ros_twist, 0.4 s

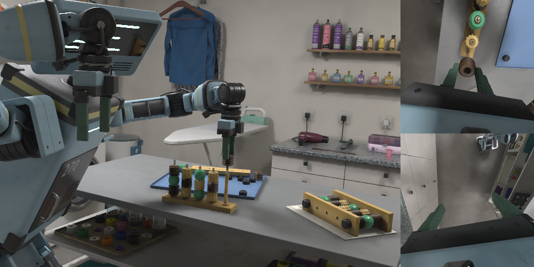R 308 -380 1193, 0 0 -100, 0 100 0, 110. L 542 244 1037, 0 0 -100, 30 95 0, 38. Base. Camera 644 -1252 1338, -13 98 -15, 99 14 4

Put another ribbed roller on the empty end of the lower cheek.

right_twist: {linear: {x: 0.000, y: 0.000, z: 0.000}, angular: {x: 0.00, y: 0.00, z: 0.00}}
right_gripper: {position: 0.110}
left_twist: {linear: {x: 0.000, y: 0.002, z: -0.026}, angular: {x: 0.00, y: 0.00, z: 0.00}}
left_gripper: {position: 0.025}
cmd_vel: {linear: {x: 0.000, y: 0.000}, angular: {z: 0.000}}
